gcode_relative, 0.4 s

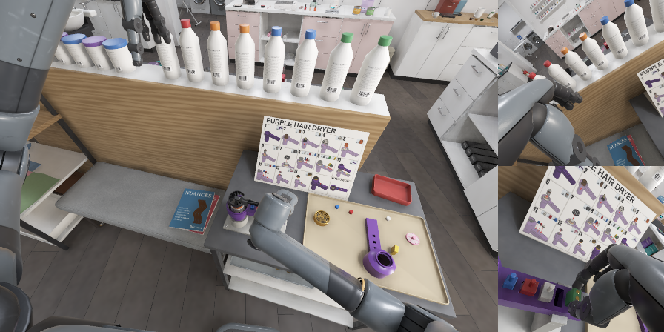R 492 -58 992, 4 0 -100, 89 -46 4, 6, tips 17 31 124, 25 62 125, 6 45 63, -14 43 57. L 562 251 1471, 0 0 -100, -100 0 0, 96, tips 17 13 122, 29 -106 123, 6 -107 125, -18 -107 121. Base. Camera 128 8 1624, 66 7 -75, 10 -99 0

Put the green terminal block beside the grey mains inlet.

T1 G91 G1 X0.1 Y0.2 Z-7.1 A0.0 B0.0 C0.0 S8.7
T1 M100 (thumb) -1.8 -9.5 2.2
T1 M100 (index) 1.0 10.4 2.9
